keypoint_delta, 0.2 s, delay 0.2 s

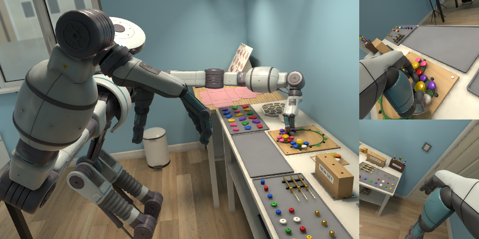R -54 248 541, 0 100 0, 99 0 -15, 119, tips 21 -14 152, 30 130 154, 6 130 155. L 471 666 1333, -1 100 2, 38 -1 92, 15, tips 25 -33 134, 26 -81 135, 9 -56 78. Camera 1546, -5 37 93, 99 13 0

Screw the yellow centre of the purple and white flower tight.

R499499502500500499500500499t500500500i500500500m500500500 L500496505473499505525500493t499503500i499496500m500500509
